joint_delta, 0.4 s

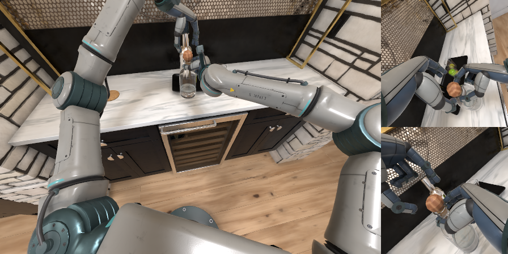R joints 115 19 75 93 24 47 -29, 645 160 218, 38 87 -31, 92 -39 0, 26, tips 15 27 121, 24 67 122, 7 69 123, -8 29 64, -17 31 57. L joints 109 34 113 62 56 105 147, 646 161 290, 5 -3 -100, -85 52 -6, 66, tips 15 -7 122, 24 -88 123, 6 -88 123, -9 -31 79, -18 -32 70. Torso joints 744. Camera 123 18 478, 60 15 -79, 24 -97 0

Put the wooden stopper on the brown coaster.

R501501500502500501500485t503523492i499490498m499487495r500500499l501500501 L452540510576503467540489t500496500i500506500m500506500r500500499l501500500
